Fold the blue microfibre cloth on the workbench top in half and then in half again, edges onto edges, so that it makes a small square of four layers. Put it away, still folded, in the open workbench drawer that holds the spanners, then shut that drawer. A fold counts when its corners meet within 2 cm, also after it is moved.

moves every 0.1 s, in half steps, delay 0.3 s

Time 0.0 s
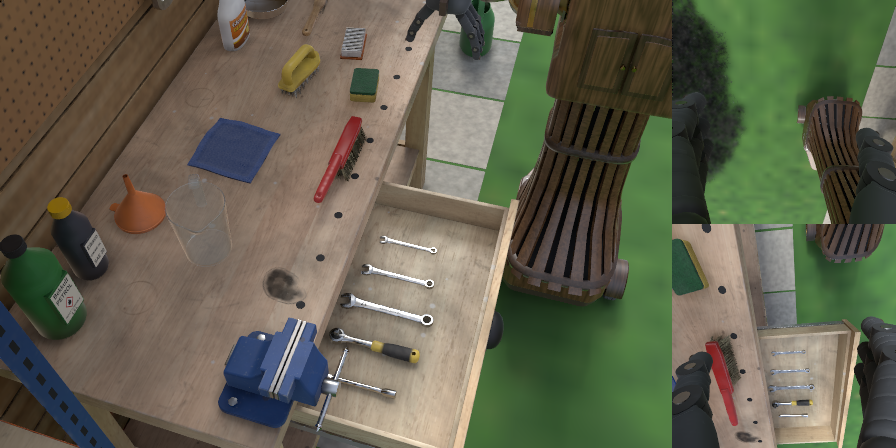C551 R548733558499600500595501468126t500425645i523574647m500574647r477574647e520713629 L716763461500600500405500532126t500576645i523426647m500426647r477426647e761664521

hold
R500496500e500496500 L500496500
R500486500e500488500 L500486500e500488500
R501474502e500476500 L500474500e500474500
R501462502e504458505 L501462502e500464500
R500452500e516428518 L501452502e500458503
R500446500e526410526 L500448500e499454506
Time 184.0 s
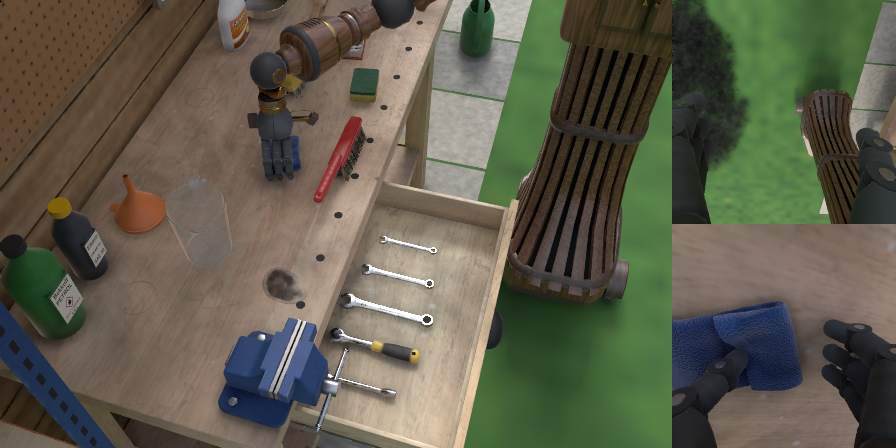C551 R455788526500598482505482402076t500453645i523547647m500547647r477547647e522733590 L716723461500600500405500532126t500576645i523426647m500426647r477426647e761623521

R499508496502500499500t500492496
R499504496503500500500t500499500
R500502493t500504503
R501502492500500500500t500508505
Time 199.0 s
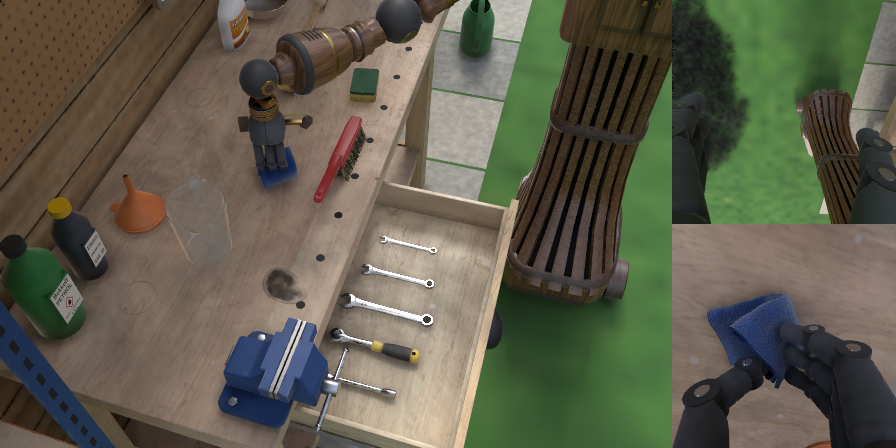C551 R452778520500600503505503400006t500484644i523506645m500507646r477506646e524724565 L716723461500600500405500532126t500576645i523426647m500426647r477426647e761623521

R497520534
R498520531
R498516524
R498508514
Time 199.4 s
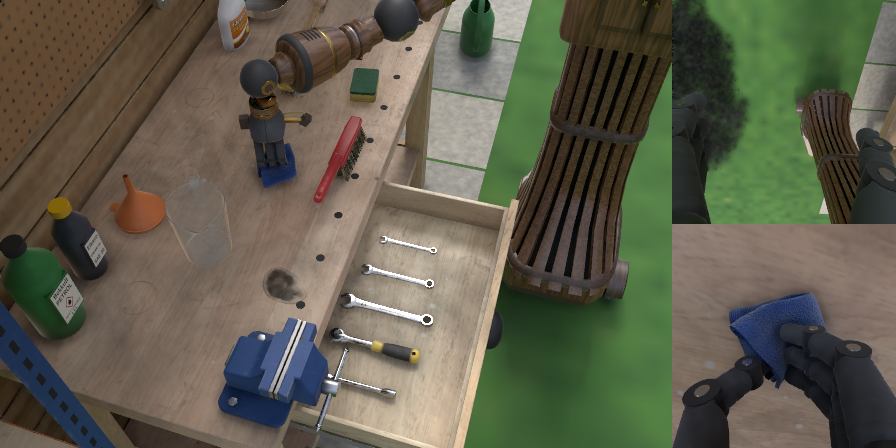C551 R451783527500600505505505400006t500484644i523506645m500507646r477506646e523728572 L716723461500600500405500532126t500576645i523426647m500426647r477426647e761623521

R501502504
Rt500502500
hold
hold
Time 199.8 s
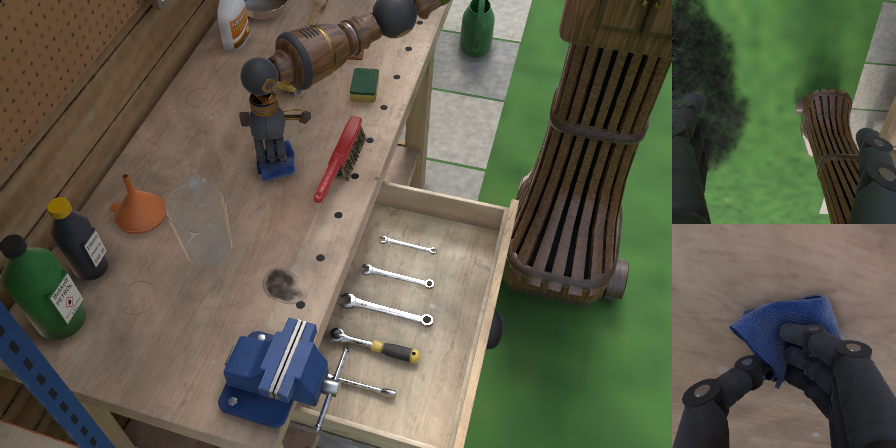C551 R451786532500600505505505400006t500484644i523506645m500507646r477506646e523729577 L716723461500600500405500532126t500576645i523426647m500426647r477426647e761623521

R500500500t500498500i500506501m500504500r500505501
R500500497t500490501i500516502m500515501r500516502
R501500494t500485501i500523501m500522501r500519501
R501500492498502501500t500486501i500520500m500520500r500519500
R500498490497502500500r500513500
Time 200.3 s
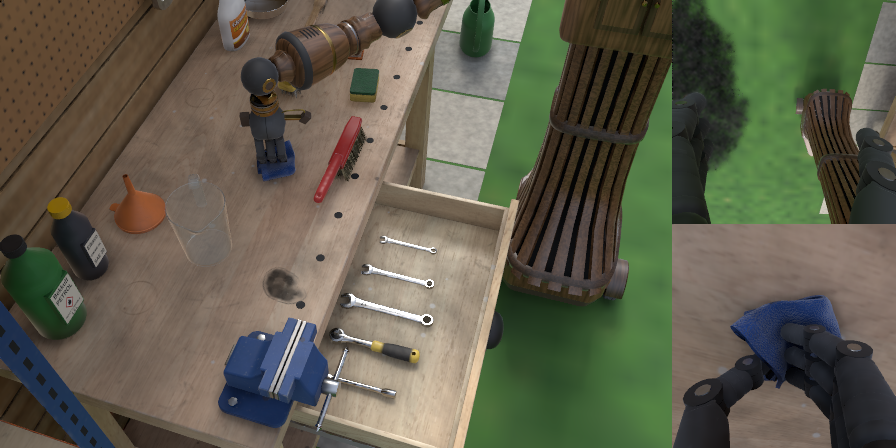C551 R451787532500600505505505400008t500483644i523508646m500509646r477508646e523730577 L716723461500600500405500532126t500576645i523426647m500426647r477426647e761623521

R499498488494500499500i500506500r500508500
R501500484
R501500484496500501500
R502500482494500499500
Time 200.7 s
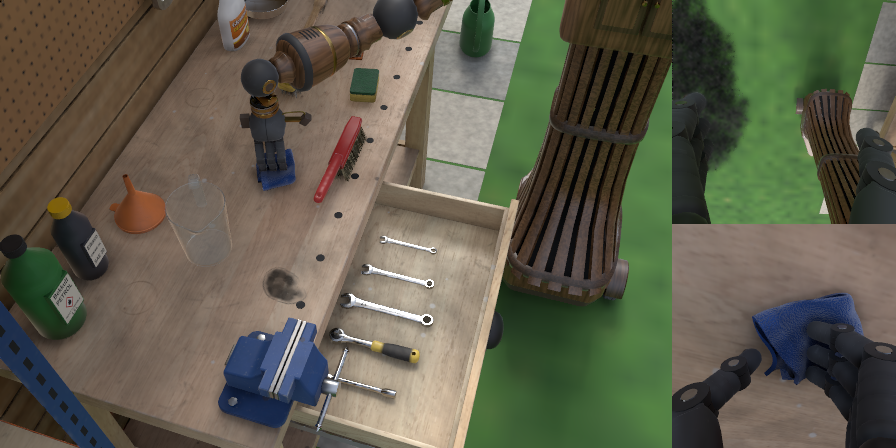C551 R451786530500600503504503400042t500470645i523529646m500529646r477528647e523729576 L716723461500600500405500532126t500576645i523426647m500426647r477426647e761623521

R502502482493500500500
R502502479493500500500
R502502479493500500500
R501502477493500500500
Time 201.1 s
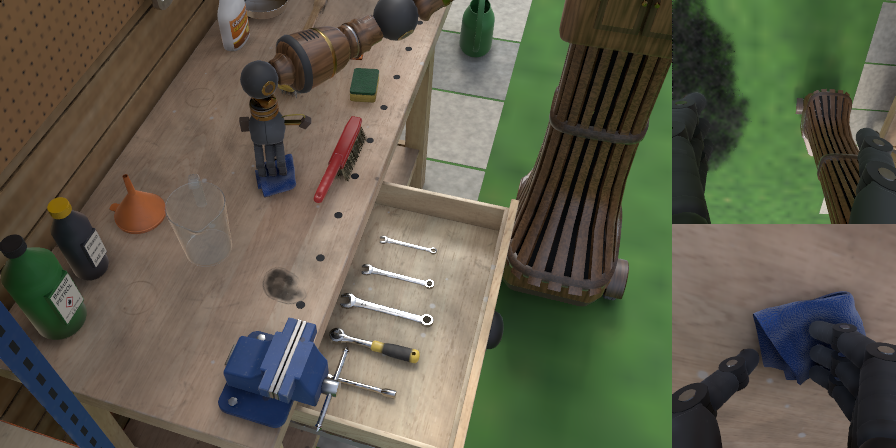C551 R451787527500600499504499400045t500468645i523530647m500531646r477530647e523729574 L716723461500600500405500532126t500576645i523426647m500426647r477426647e761623521

R501504477494500499500
R501502477
R502500479497500500500
R502500479
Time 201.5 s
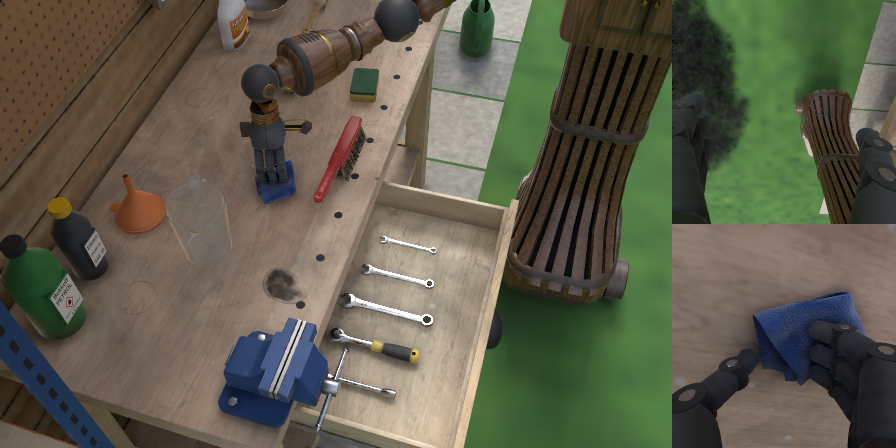C551 R451787522500600494504494400045t500468645i523530647m500531646r477530647e524729572 L716723461500600500405500532126t500576645i523426647m500426647r477426647e761623521

R502498482
R501486487
R500474493
R499464496
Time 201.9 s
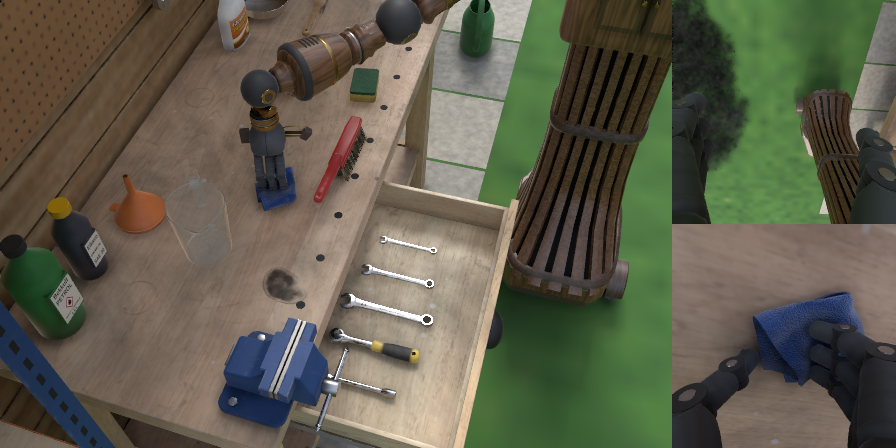C551 R452788517501600492504492400045t500468645i523530647m500531646r477530647e524727567 L716723461500600500405500532126t500576645i523426647m500426647r477426647e761623521

R500458500
R499462516503500500500
R499472536506500501500
R498478551506500501500
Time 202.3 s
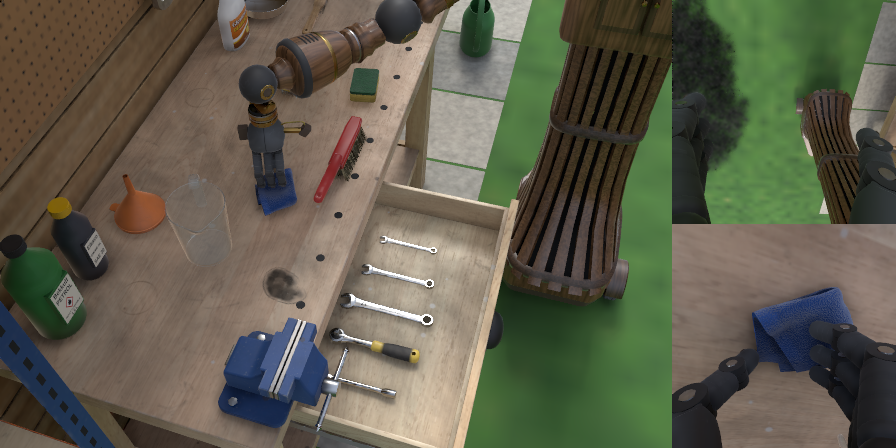C551 R452782515501600492504492400045t500468645i523531647m500531646r477530647e524725566 L716723461500600500405500532126t500576645i523426647m500426647r477426647e761623521

R496480562507500500500
R497482561506500498500
R498484551504500499500
R499488540504500499500
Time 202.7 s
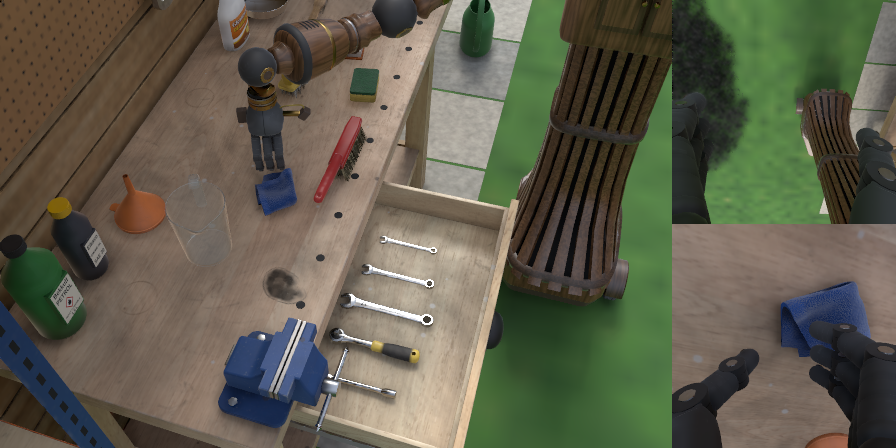C551 R451776523499600496504496400045t500468645i523531647m500531646r477530647e522726573 L716723461500600500405500532126t500576645i523426647m500426647r477426647e761623521

R499492530504500499500
R499496516
R499498506
hold
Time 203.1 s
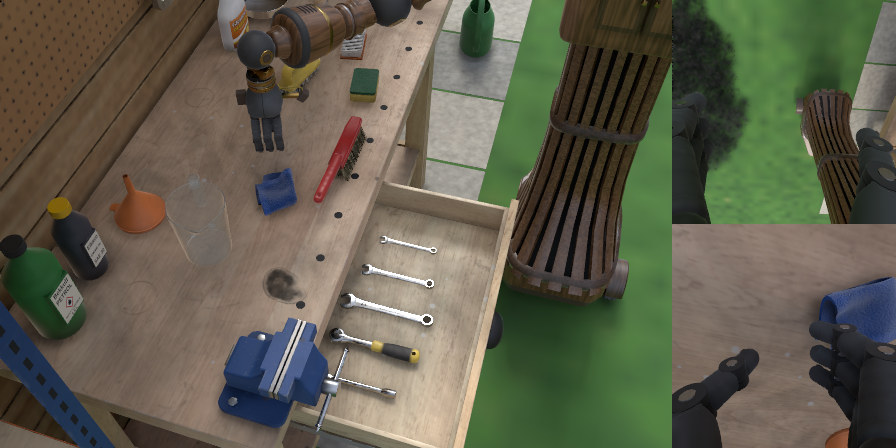C551 R451773533500600499504499400045t500468645i523531647m500531646r477530647e520726583 L716723461500600500405500532126t500576645i523426647m500426647r477426647e761623521

hold
R501504484492498499500
R499508468484498499500
R498512457479496498500
R499516451474496499500
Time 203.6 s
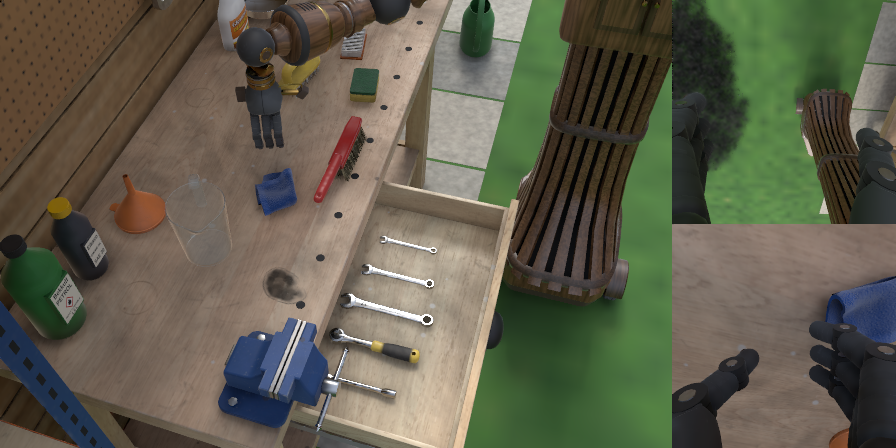C551 R451772535500600500504500400045t500468645i523531647m500531646r477530647e520726585 L716723461500600500405500532126t500576645i523426647m500426647r477426647e761623521

R498518450474496499500
R498516450473494497500
R499514451474494499500
R500514456477496499500
